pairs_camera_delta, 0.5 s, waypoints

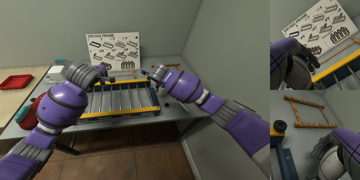R 158 -11 631, 0 66 75, 63 -58 51, 42, tips 15 18 124, 23 75 125, 6 76 125, -10 40 66. L -160 -48 519, -3 45 89, 12 89 -44, 32, tips 15 -23 124, 24 -70 125, 6 -71 125, -10 -41 66. Base. Head -7 49. Camera 551, 0 -66 -75

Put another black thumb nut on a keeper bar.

R: position x=+48 y=+82 z=-26 rotation rx=-0.4 ry=-10.7 rz=-12.2 grip=+1 thumb thumb_x=+0 thumb_y=+0 thumb_z=+0 middle middle_x=+0 middle_y=+0 middle_z=+0 ring ring_x=+0 ring_y=+0 ring_z=-1 | L: position x=+0 y=+0 z=+0 rotation rx=+0.0 ry=-0.1 rz=+0.0 grip=-1 thumb thumb_x=+0 thumb_y=+0 thumb_z=+0 index index_x=+0 index_y=+0 index_z=+0 middle middle_x=+0 middle_y=+1 middle_z=+0 ring ring_x=+0 ring_y=+0 ring_z=+0 | base forward=+0 left=+0 turn_left=+0.0
